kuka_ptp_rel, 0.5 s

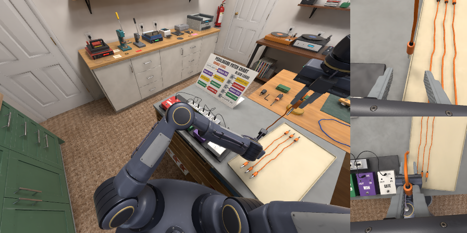R joints -5 0 -1 71 -27 103 37, 376 -359 426, 10 -10 -99, -67 -74 1, 13. L joints -40 77 40 77 -104 48 79, 391 -370 93, 50 -50 -71, -71 -70 -1, 51. Torso joints 578. Base. Camera 49 7 688, 64 8 -77, 12 -99 0

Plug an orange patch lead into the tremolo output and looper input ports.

R: GRIP(0.0)
L: PTP_REL {A1 -0.52, A2 1.36, A3 -0.01, A4 -3.48, A5 1.39, A6 -0.53, A7 -2.79}
L: GRIP(40.5)
